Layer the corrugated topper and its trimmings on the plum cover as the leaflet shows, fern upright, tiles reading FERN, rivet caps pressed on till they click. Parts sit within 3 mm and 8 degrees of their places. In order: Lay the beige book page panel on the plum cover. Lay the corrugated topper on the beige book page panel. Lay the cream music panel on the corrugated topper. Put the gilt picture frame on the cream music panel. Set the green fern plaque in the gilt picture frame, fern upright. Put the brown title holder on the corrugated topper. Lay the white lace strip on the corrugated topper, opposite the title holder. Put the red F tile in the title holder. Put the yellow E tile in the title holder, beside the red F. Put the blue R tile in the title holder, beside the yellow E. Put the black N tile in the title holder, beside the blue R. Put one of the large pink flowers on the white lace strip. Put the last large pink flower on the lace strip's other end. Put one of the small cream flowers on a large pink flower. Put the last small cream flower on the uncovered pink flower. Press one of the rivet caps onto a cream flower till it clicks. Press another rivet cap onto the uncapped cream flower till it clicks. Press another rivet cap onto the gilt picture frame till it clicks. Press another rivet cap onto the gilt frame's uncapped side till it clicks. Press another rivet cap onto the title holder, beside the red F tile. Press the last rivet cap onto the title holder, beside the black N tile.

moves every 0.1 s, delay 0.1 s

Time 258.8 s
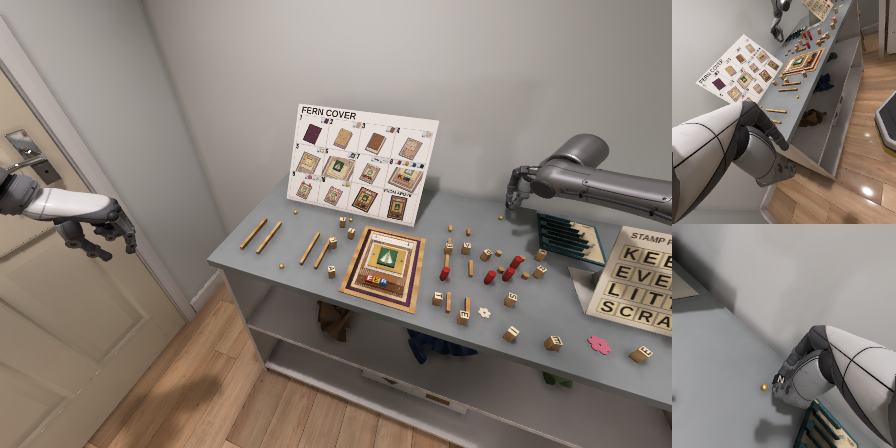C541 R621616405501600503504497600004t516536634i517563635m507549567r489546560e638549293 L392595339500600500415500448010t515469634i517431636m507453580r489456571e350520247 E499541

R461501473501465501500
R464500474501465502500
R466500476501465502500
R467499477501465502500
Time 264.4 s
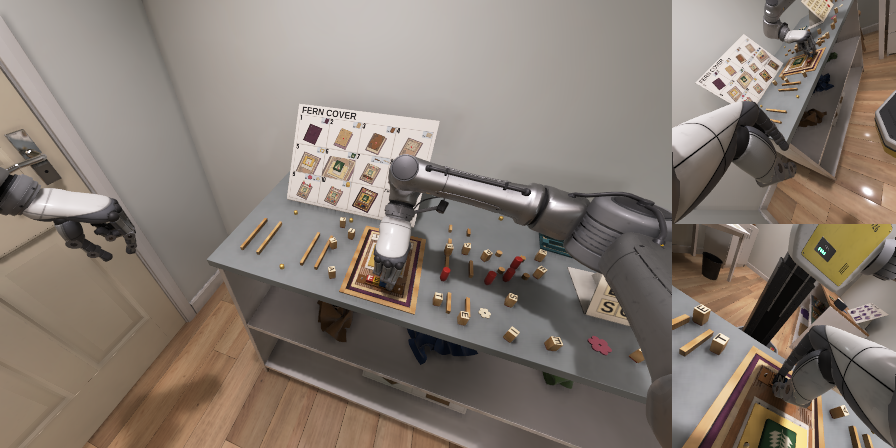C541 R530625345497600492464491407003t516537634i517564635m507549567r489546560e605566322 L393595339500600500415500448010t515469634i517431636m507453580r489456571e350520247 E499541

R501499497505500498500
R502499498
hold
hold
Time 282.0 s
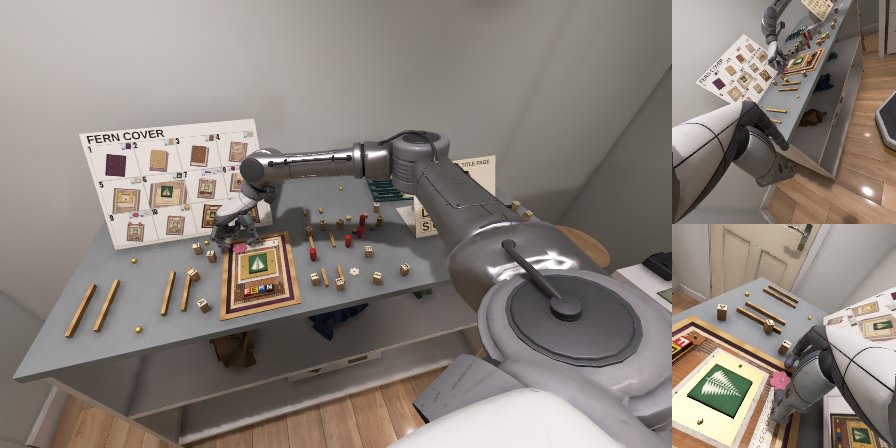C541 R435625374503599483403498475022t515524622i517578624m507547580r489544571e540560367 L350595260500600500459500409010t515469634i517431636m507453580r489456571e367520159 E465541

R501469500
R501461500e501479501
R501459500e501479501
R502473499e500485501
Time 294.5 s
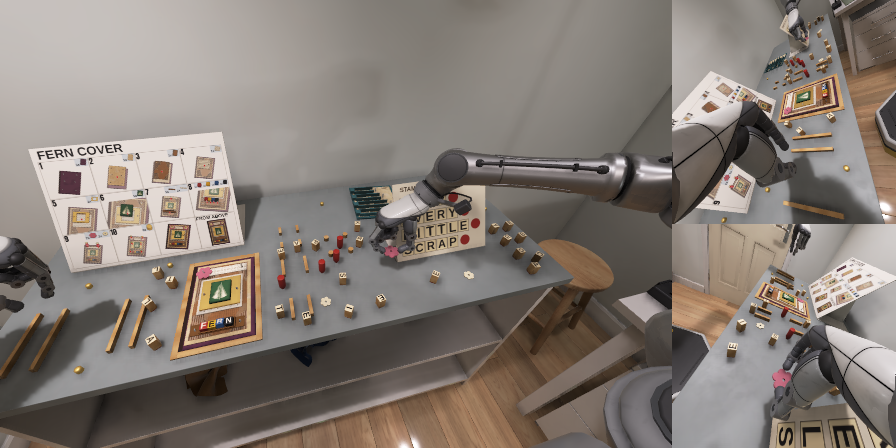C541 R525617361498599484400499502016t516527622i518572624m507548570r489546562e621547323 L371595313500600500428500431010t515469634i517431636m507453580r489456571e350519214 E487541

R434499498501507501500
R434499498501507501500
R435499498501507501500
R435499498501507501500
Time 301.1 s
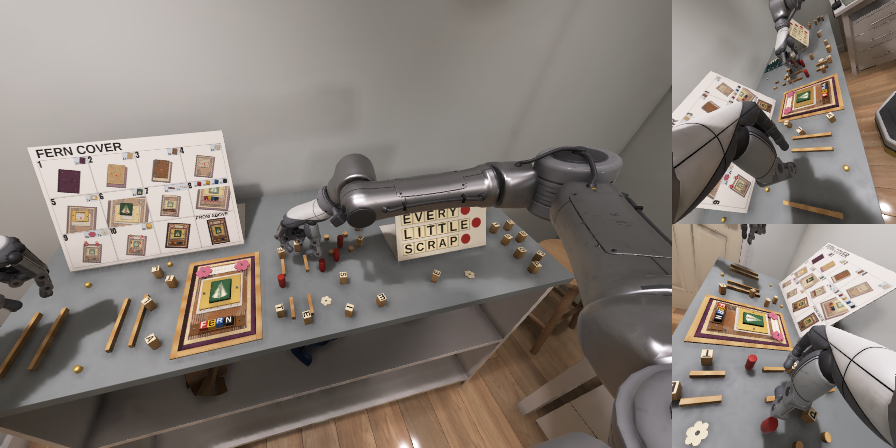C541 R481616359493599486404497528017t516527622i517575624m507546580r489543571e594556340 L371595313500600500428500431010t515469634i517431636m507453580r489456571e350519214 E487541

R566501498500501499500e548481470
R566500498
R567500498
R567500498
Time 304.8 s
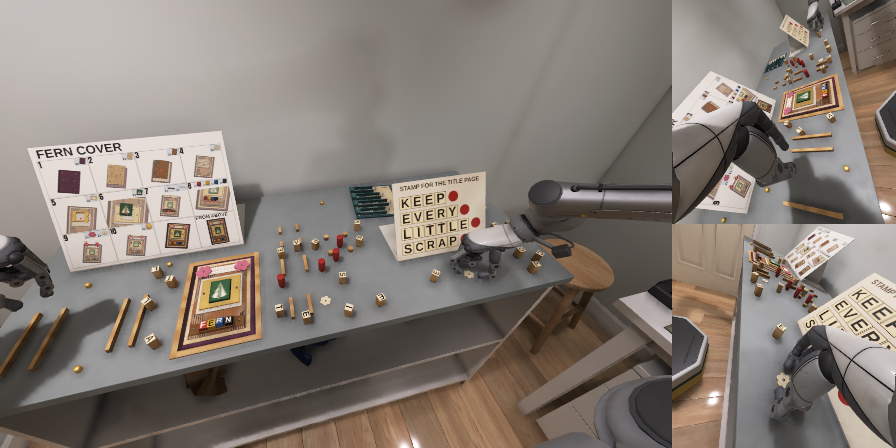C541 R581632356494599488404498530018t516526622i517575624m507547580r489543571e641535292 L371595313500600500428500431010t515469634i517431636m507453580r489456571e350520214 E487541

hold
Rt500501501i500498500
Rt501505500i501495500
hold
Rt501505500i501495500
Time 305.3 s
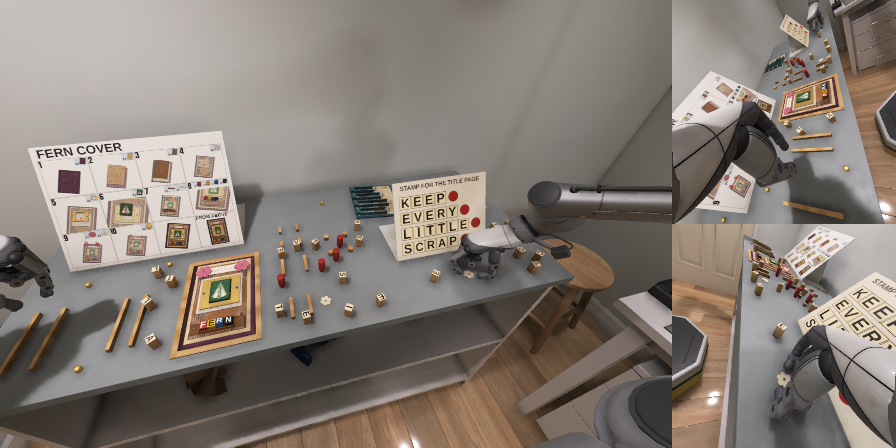C541 R582632356494599488405498530016t516527622i518573624m507547580r490543571e641536292 L371595313500600500428500431010t515469634i517431636m507453580r489456571e350520214 E487541

Rt501504500i500495500
Rt501504500i500495500
Rt501504500i500495500
Rt500499500i500498500
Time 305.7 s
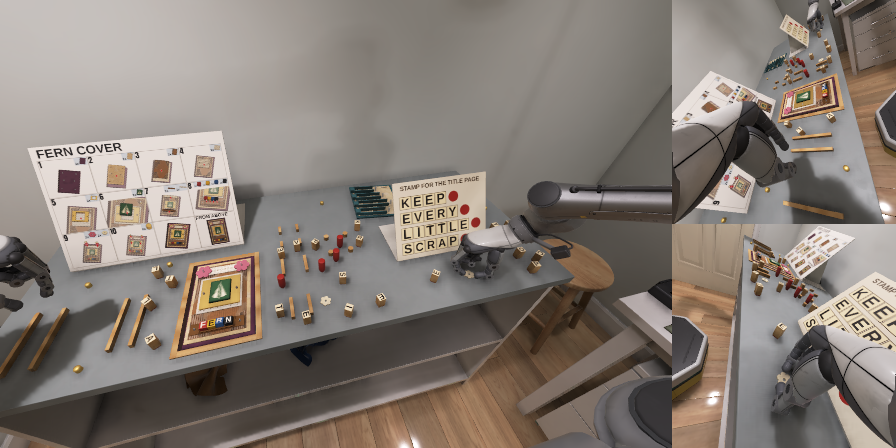C541 R581632356494599488405498530007t517533622i518567624m507547580r490543571e641536292 L371595313500600500428500431010t515469634i517431636m507453580r489456571e350520214 E487541

Rt500502499i500497498m500500499r500500499
Rt500505498i501495497m500500497r500500497
Rm500500496
Rr500500497
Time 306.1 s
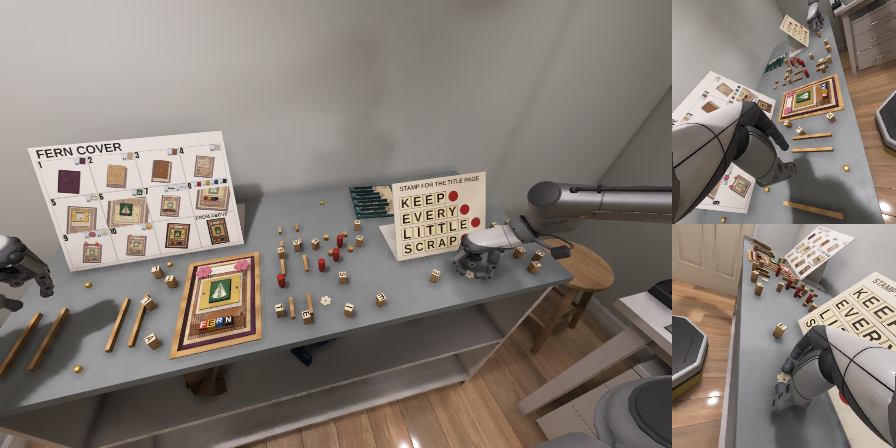C541 R581632356494599488405498530007t517533622i518567623m507547578r490543569e641536292 L371595313500600500428500431010t515469634i517431636m507453580r489456571e350520214 E487541

Rt500505499m500500497r500500497
R500497499m500500497r500500497
R500495499m500500497r500500497
R500493500m500500497r500501497
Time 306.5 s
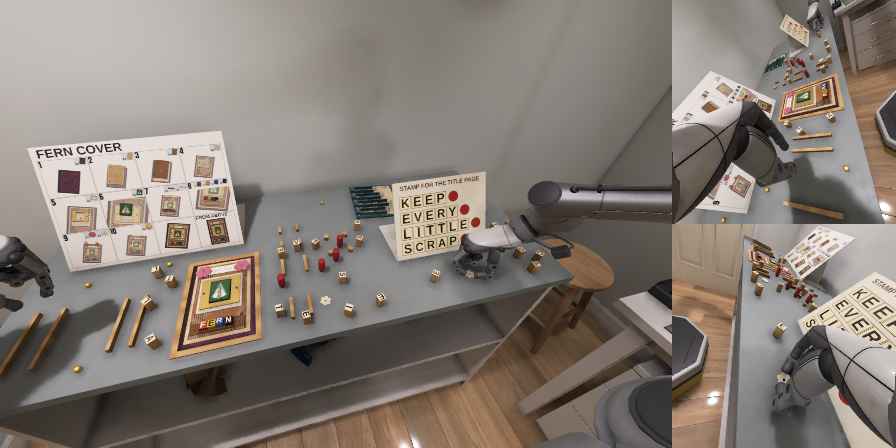C541 R581632356494599488405498530007t517533622i519566623m507547574r490543566e641535292 L371595313500600500428500431010t515469634i517431636m507453580r489456571e350520214 E487541

R500491499
R500489499m500501497r500501498
R500488499
R500492499i501496499r499501499
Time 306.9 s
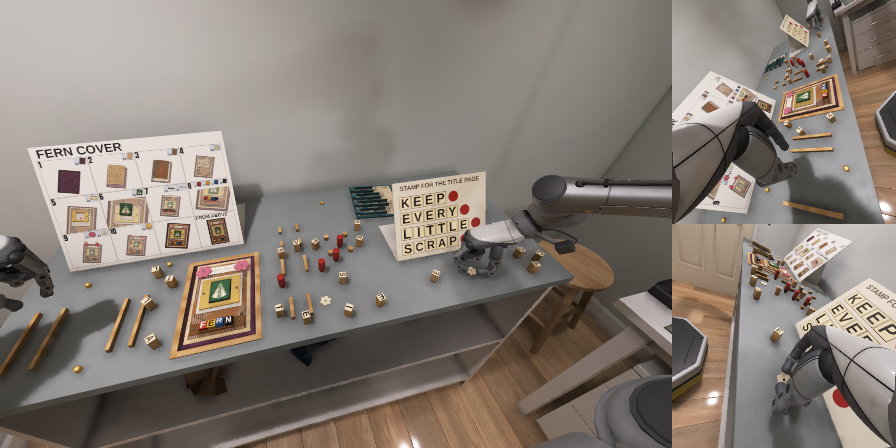C541 R581628356494599488405498530007t517533622i519566623m507548570r489545563e642534291 L371595313500600500428500431010t515469634i517431636m507453580r489456571e350520214 E487541

hold
hold
hold
R498486499
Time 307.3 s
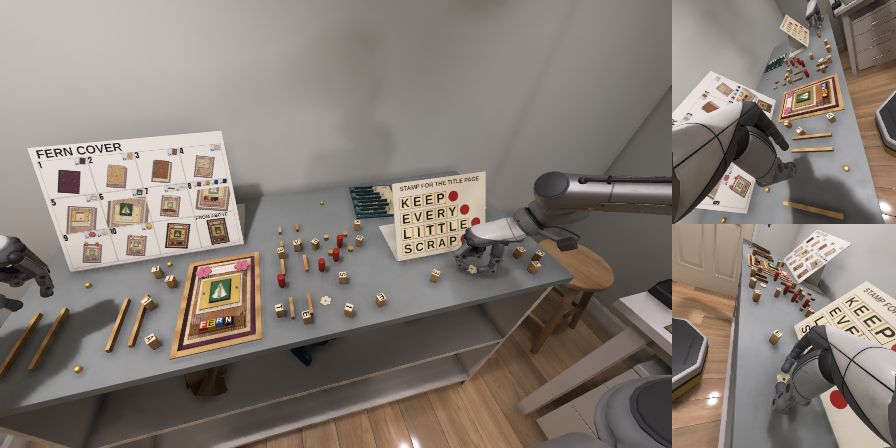C541 R581627356494599488405498530007t517534622i519567624m507548570r489545562e642533290 L371595313500600500428500431010t515469634i517431636m507453580r489456571e350520214 E487541

R491474499
R472473499
R452481499
R439490499e491509524
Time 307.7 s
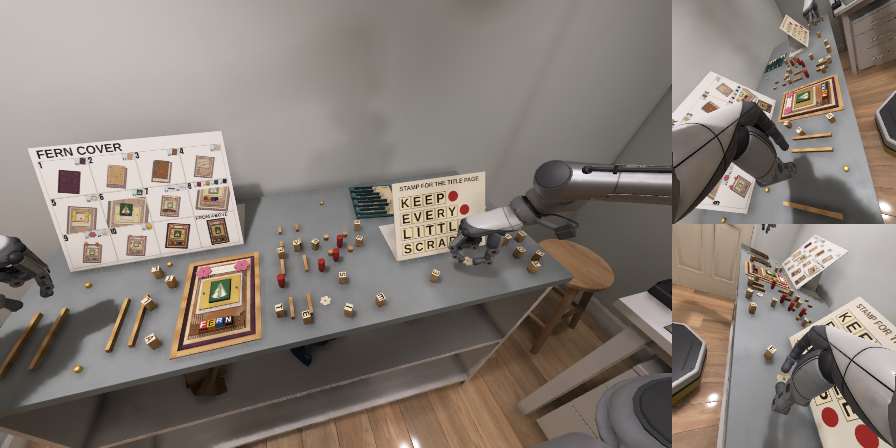C541 R574618356494599488405498530007t517534622i519567624m507548570r489545562e641531289 L371595313500600500428500431010t515469634i517431636m507453580r489456571e349520215 E487541

R434496499e486513533
R432499499
R432499498500500501500
R432499498500499501500
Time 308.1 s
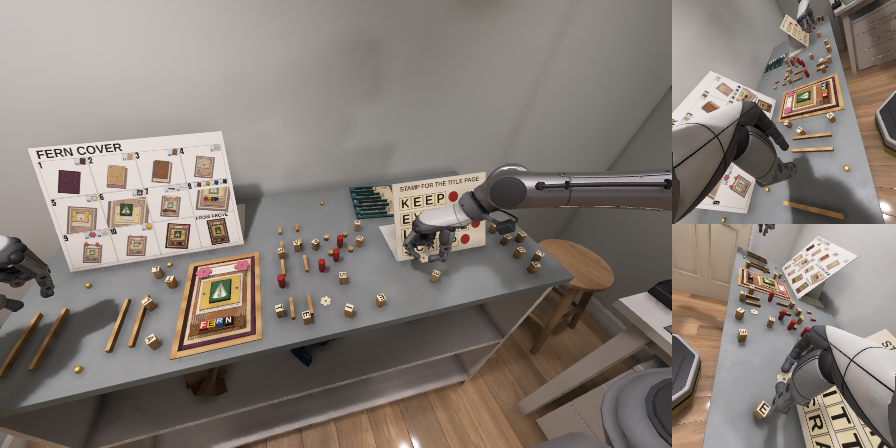C541 R546617355495599487404499529007t517534622i519567624m507548570r489545562e637536301 L371595313500600500428500431010t515469634i517431636m507453580r489456571e350520214 E487541

R432500498500499500500
R432500499e465523544
R431499499500500500500e460522544
R432500499e455522542 Le500499502
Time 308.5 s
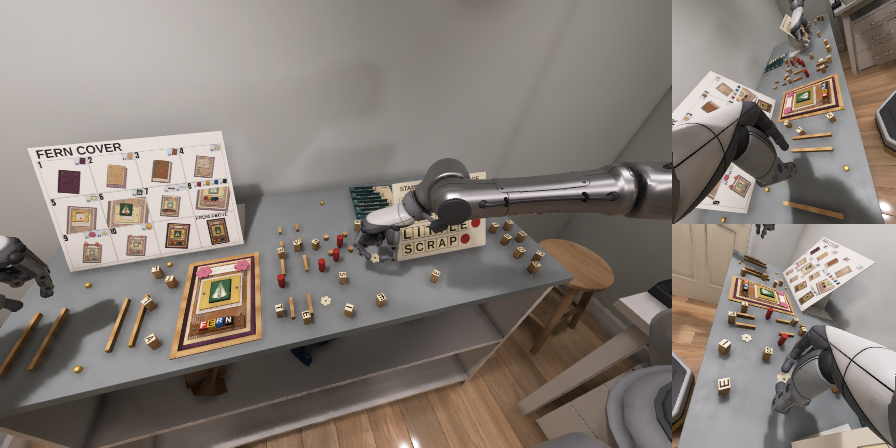C541 R518616355495599486404500528007t517534622i519567624m507548570r489545562e625545318 L371595313500600500428500431010t515469634i517431636m507453580r489456571e350519214 E487541

R432500499e451523539
R433500499500500501500e447521536 Le499502503
R432500499500499501500e443518533
R433501498
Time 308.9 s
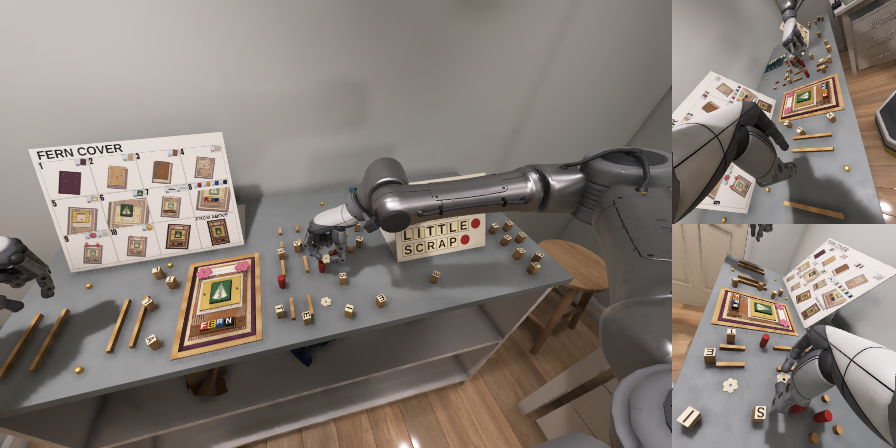C541 R489617354496599485404500528007t517534622i519567624m507548570r489545562e604553335 L371595313500600500428500431010t515469634i517431636m507453580r489456571e350519214 E487541

R432499499
R433499499500500500500
R433500499
R433500499e433507511
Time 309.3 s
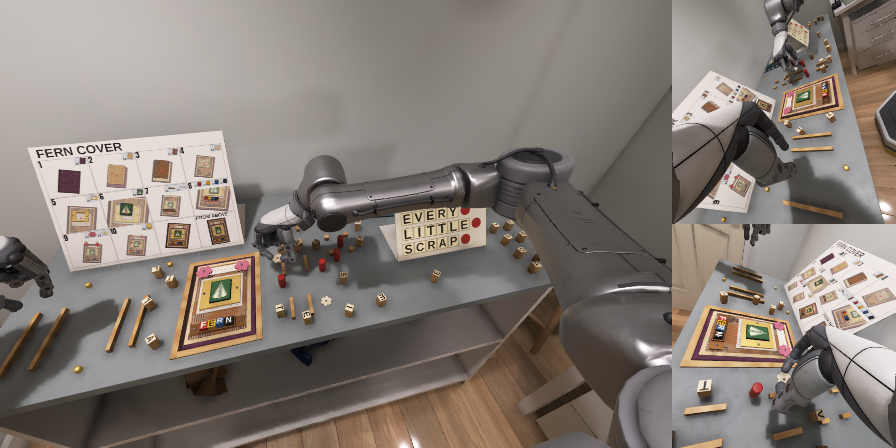C541 R461616354497599484404501527007t517534622i519567624m507548570r489545562e579559345 L371595313500600500428500431010t515469634i517431636m507453580r489456571e350520214 E487541

R433500499501500500500e433504506
R433500499t501505498i500495498e432503501
R436501499e434504496
R445508499501500501500e441506493
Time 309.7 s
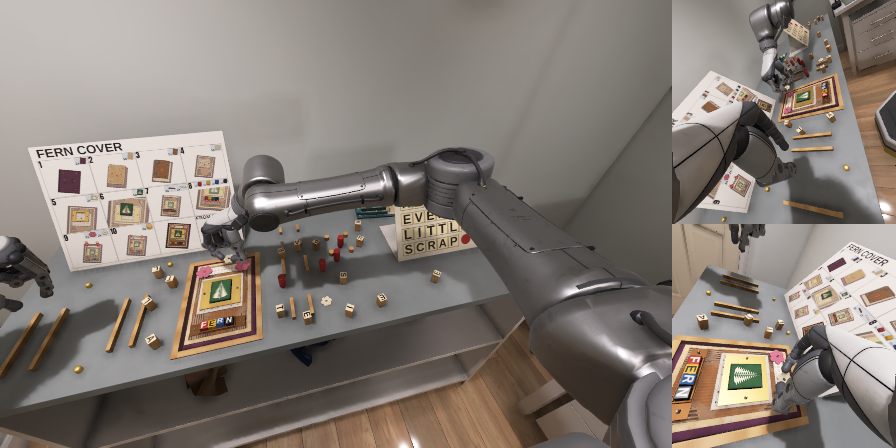C541 R430617353498599483404502527007t517534622i518567624m507548570r489545562e544560347 L372595313500600500428500431010t515469634i517431636m507453580r489456571e350520214 E487541

R459515500
R477517500
R492515500
R500511500
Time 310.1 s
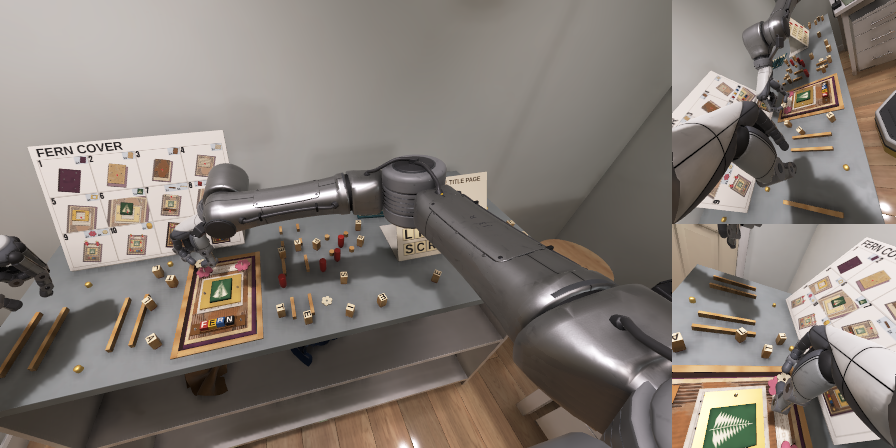C541 R418622353497599483404502526007t517534622i518567624m507548570r489545562e532562345 L372595313500600500428500431010t515469634i517431636m507453580r489456571e351520214 E487541

R502505500
hold
hold
hold
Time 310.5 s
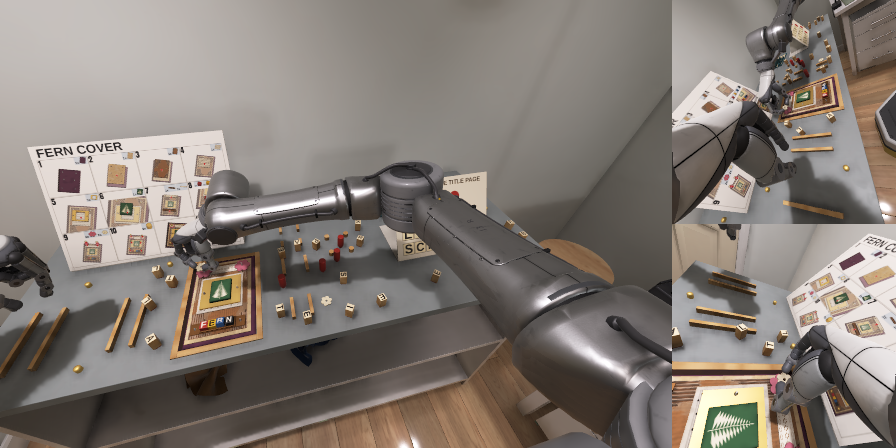C541 R418624353497599484404501527007t517534622i518567624m507548570r489545562e532565344 L372595313500600500428500431010t515469634i517431636m507453580r489456571e350520214 E487541

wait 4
R502499500
hold
hold
hold
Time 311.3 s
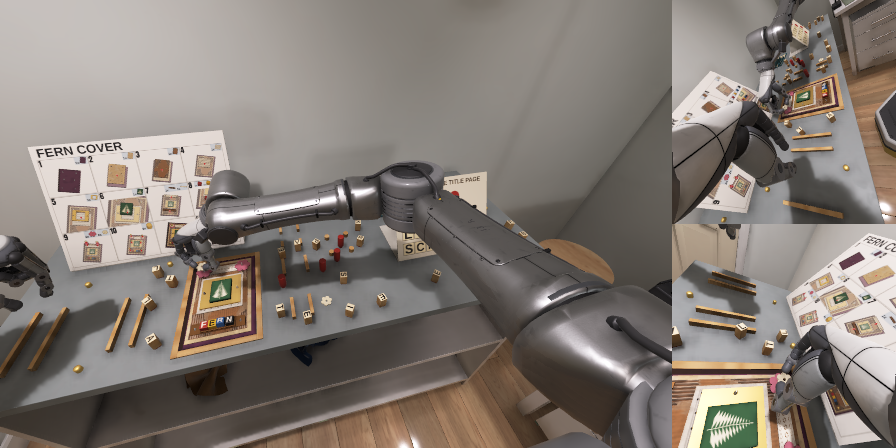C541 R418624354497599484404501527007t517534622i518567624m507548570r489545562e532565345 L372595313500600500428500431010t515469634i517431636m507453580r489456571e350520214 E487541

R502501499497498502500
R502503500496496503500
R502504501497497502500
R502502500
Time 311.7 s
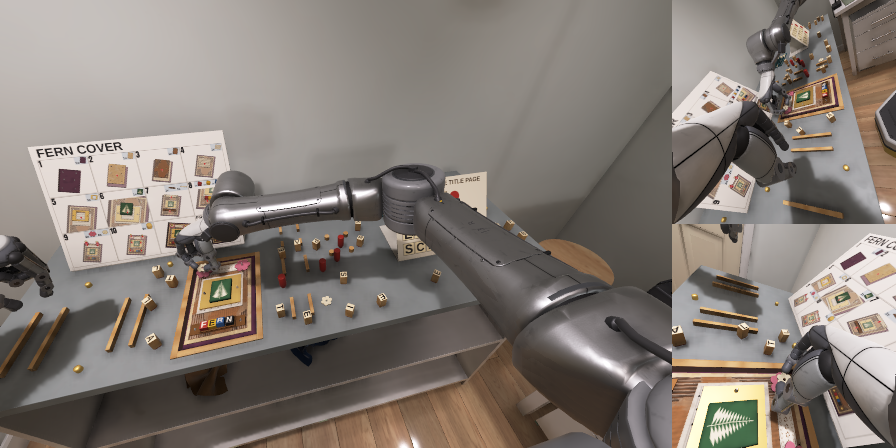C541 R418626354495598480403500523007t517534622i518567624m507548570r489545562e532566344 L372595313500600500428500431010t515469634i517431636m507453580r489456571e350520214 E487541

R501502499
R501502499
R501502499
R502502499
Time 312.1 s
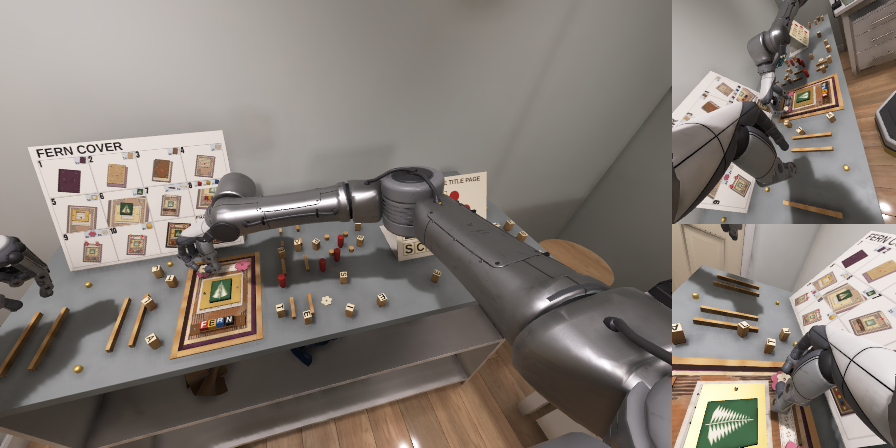C541 R418627354495598480403500523007t517534622i518567624m507548570r489545562e532567344 L372595313500600500428500431010t515469634i517431636m507453580r489456571e350520214 E487541

R502503499
R501503499
hold
hold
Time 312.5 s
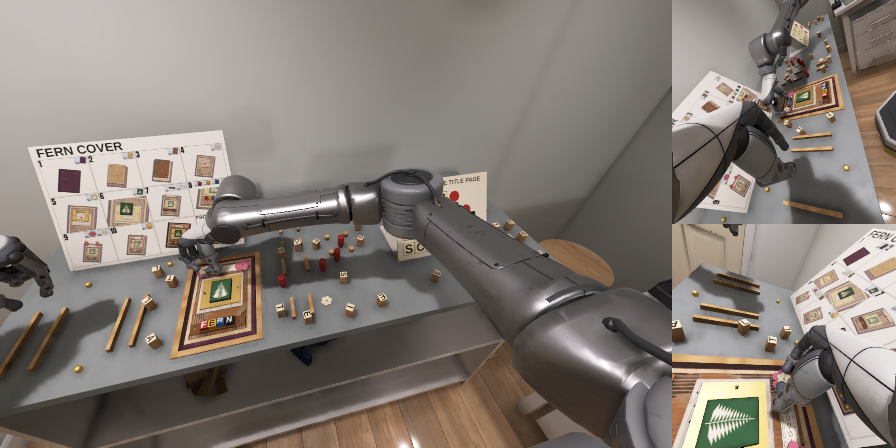C541 R418628354495598480403500523007t517534622i518567624m507548570r489545562e532568344 L372595313500600500428500431010t515469634i517431636m507453580r489456571e350520214 E487541

hold
hold
hold
hold
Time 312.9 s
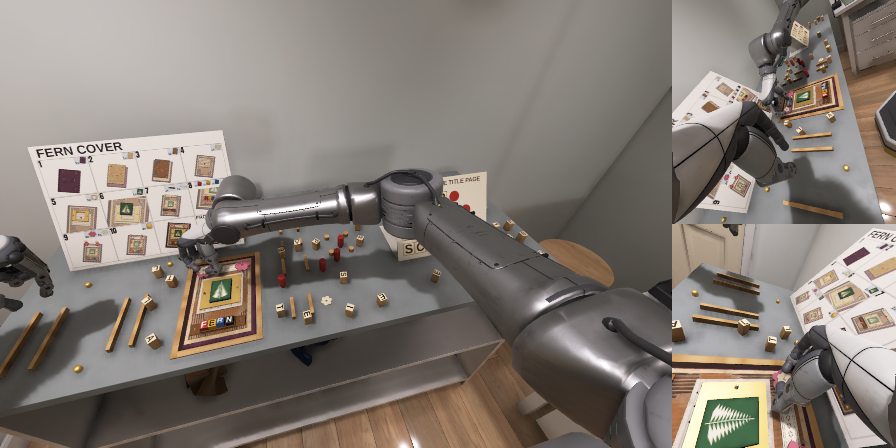C541 R418628354495598480403500523007t517534622i518567624m507548570r489545562e532568344 L372595313500600500428500431010t515469634i517431636m507453580r489456571e350520214 E487541

hold
Rt501504499
Rt500502500i500498499
Rt500499500i500501500
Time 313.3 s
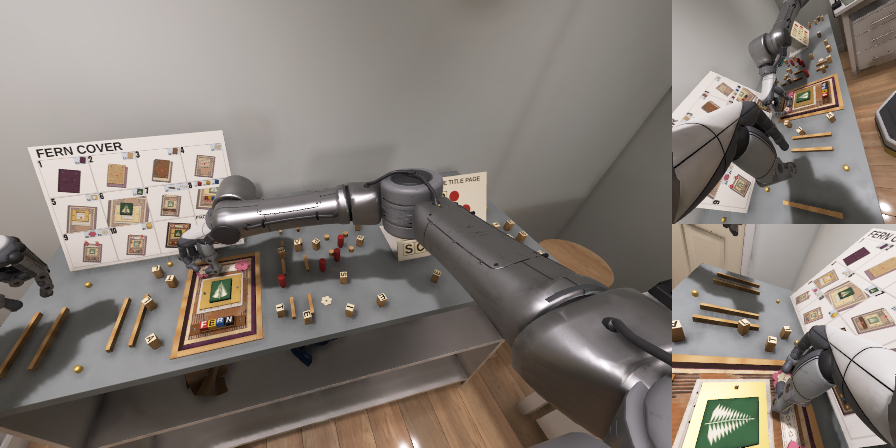C541 R418628354495598480403500523007t517534622i518567624m507548570r489545562e532568344 L372595313500600500428500431010t515469634i517431636m507453580r489456571e350520214 E487541

hold
Rt500499500
Rt500498500i500502500
R502499499500499501500t499496500i499505500m500500502r500499502
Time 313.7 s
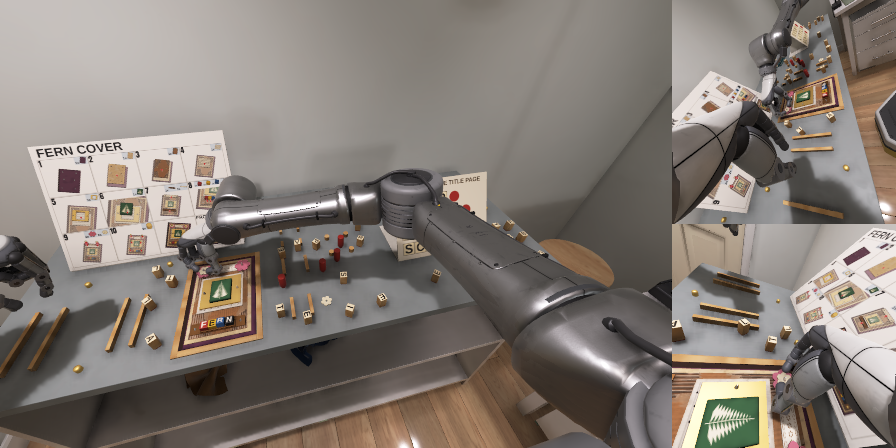C541 R418628354495598480403500523008t517533622i518568624m507548570r489545562e532568344 L372595313500600500428500431010t515469634i517431636m507453580r489456571e350520214 E487541

Rt499496500i499506500
R501499499500500500500m500499506r500499505
hold
Rr500500503
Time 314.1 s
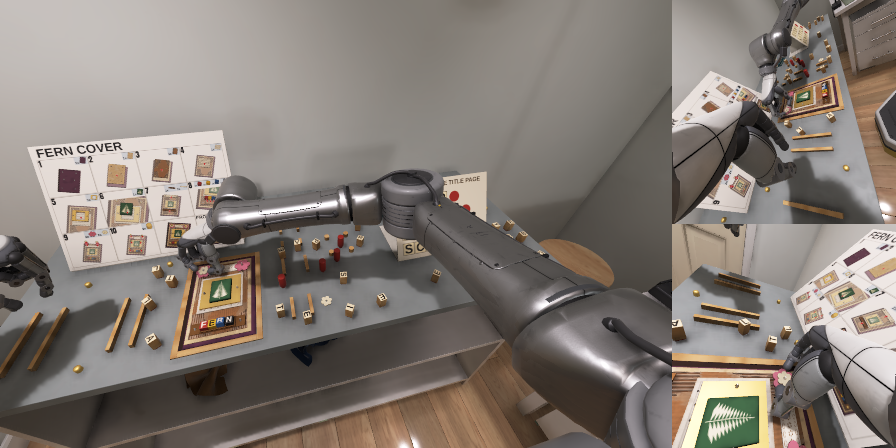C541 R418628354495598480403499523015t516529622i517574624m507547574r489544566e532568344 L372595313500600500428500431010t515469634i517431636m507453580r489456571e350520214 E487541

R501497499m500500502r501500502
R502494499m500500502r501499502
R502491499m500500503r500499502
R502488499r500500502
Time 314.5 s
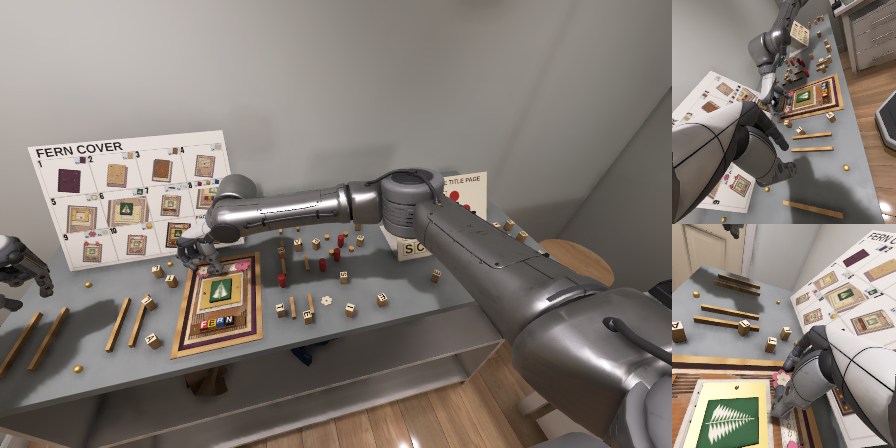C541 R418627354495598480403500523015t516529622i517574624m507547577r489544569e533568344 L372595313500600500428500431010t515469634i517431636m507453580r489456571e350520214 E487541

R504482499m500500502r500500502
R509475498t500499500
R525476494500491500500t500497500i500501499
R543484489501478500500
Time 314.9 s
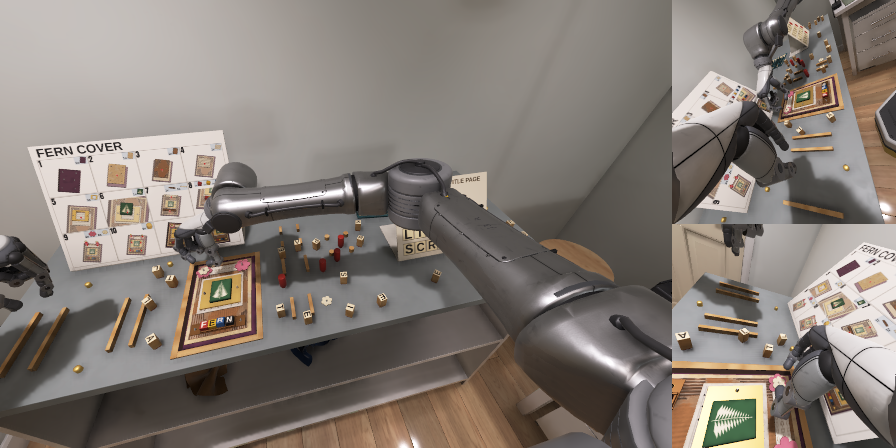C541 R421619353495598480402499521016t516528622i517574624m507547580r489543571e535564345 L372595313500600500428500431010t515469634i517431636m507453580r489456571e351520214 E487541

R553492487501469500500i500501500
R553497487500465500500
R549499487500463500500
R546499488500463500500e512503500
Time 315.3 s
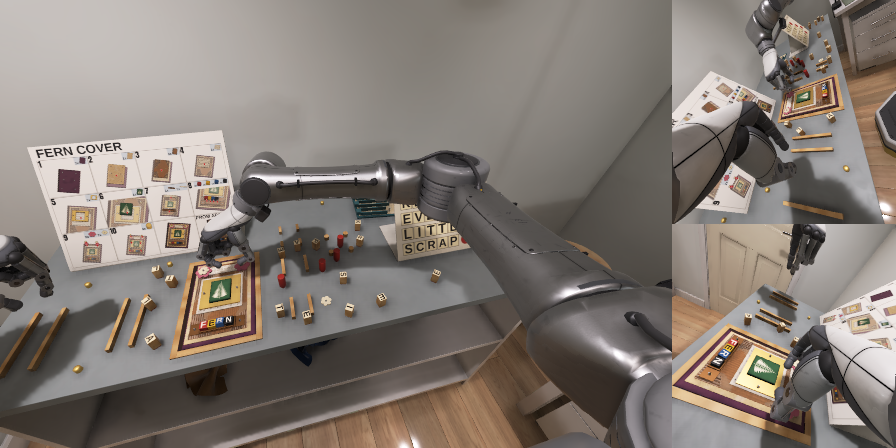C541 R441617348503598482402499478019t516526622i517575624m507547580r489543571e549562348 L372595313500600500428500431010t515469634i517431636m507453580r489456571e350520214 E487541

R544499488500463500500e507501500
R544499488500463500500
R546499488500463500500
R547499488500463500500
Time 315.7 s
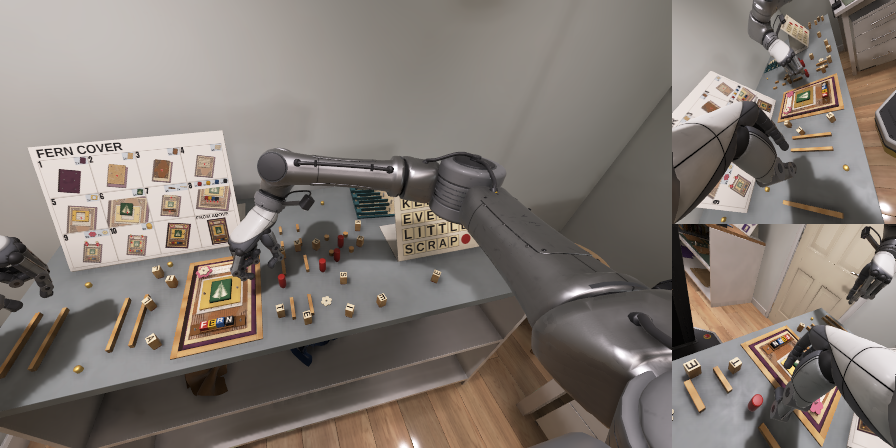C541 R460617344509599488427498432019t516526622i517575624m507547580r489543571e555563348 L372595313500600500428500431010t515469634i517431636m507453580r489456571e350520214 E487541

R549500487500463500500
R552500487499464500500e512497500
R551504487499469499500
R546511488499477499500
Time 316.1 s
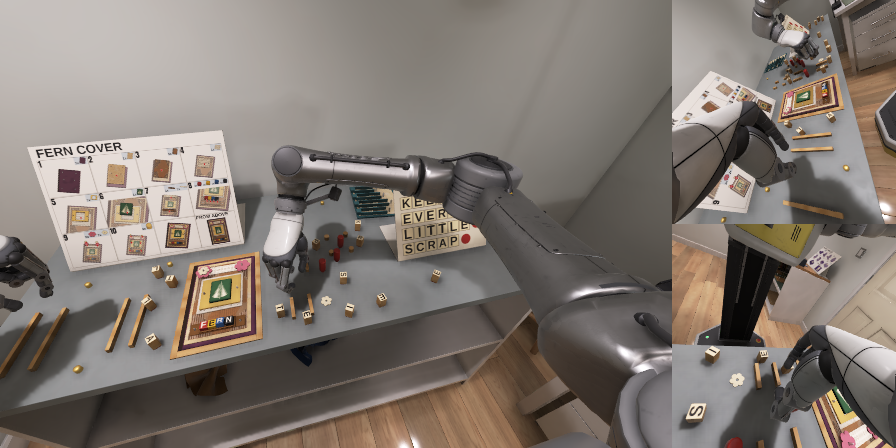C541 R481617339512599494470498405019t516526622i517575624m507547580r489543571e562563347 L372595313500600500428500431010t515469634i517431636m507453580r489456571e350520214 E487541

R533516491499486499500
R517517496
R505513499
R501507499
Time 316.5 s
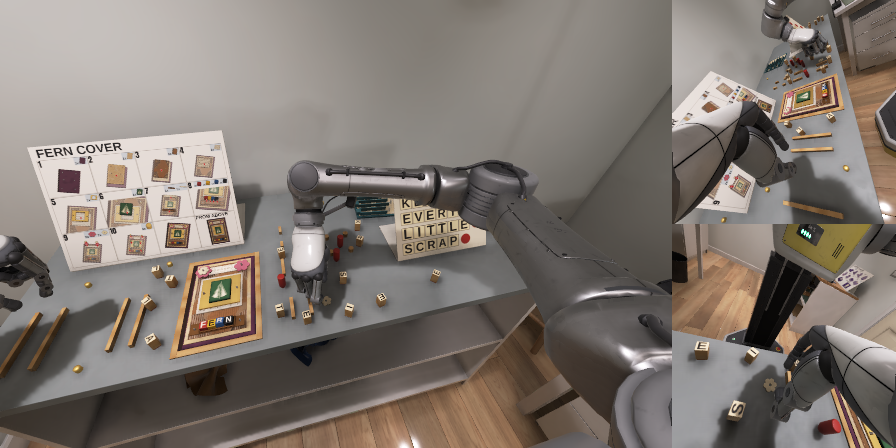C541 R492623337513599496486498401019t516526622i517575624m507547580r489543571e568566346 L371595313500600500428500431010t515469634i517431636m507453580r489456571e350520214 E487541

hold
hold
hold
hold
